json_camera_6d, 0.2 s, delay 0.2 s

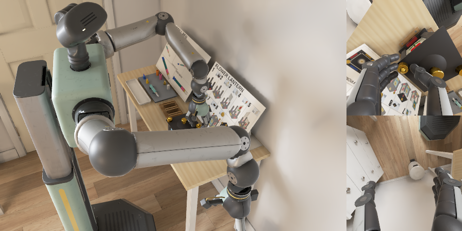R 166 306 937, 0 74 67, -24 -65 72, 126, tips 0 -75 145, 23 74 147, 0 74 147, -23 74 147. L 115 45 1529, 2 75 67, -93 -23 27, 25, tips 0 22 145, 23 -20 147, 0 -21 147, -23 -20 146. Base. Camera 1209, 0 -74 -67
{"right": {"position": [0.166, 0.306, 0.937], "rotation": [-0.971, 0.159, -0.177, -0.238, -0.652, 0.720], "gripper": 0.126, "thumb": [0.000, -0.075, 0.145], "index": [0.023, 0.074, 0.147], "middle": [0.000, 0.074, 0.147], "ring": [-0.023, 0.074, 0.147]}, "left": {"position": [0.115, 0.045, 1.529], "rotation": [-0.355, 0.626, -0.694, -0.935, -0.226, 0.275], "gripper": 0.025, "thumb": [0.000, 0.022, 0.145], "index": [0.023, -0.020, 0.147], "middle": [0.000, -0.021, 0.147], "ring": [-0.023, -0.020, 0.146]}, "base": [0.000, 0.000, 0.000]}

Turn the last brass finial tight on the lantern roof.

{"right": {"position": [0.166, 0.306, 0.937], "rotation": [-0.971, 0.160, -0.177, -0.238, -0.651, 0.721], "gripper": 0.126, "thumb": [0.000, -0.075, 0.145], "index": [0.023, 0.074, 0.147], "middle": [0.000, 0.074, 0.147], "ring": [-0.023, 0.074, 0.147]}, "left": {"position": [0.114, 0.045, 1.529], "rotation": [-0.355, 0.626, -0.694, -0.935, -0.226, 0.275], "gripper": 0.019, "thumb": [0.000, 0.014, 0.145], "index": [0.023, -0.012, 0.147], "middle": [0.000, -0.022, 0.147], "ring": [-0.023, -0.013, 0.146]}, "base": [0.000, 0.000, 0.000]}
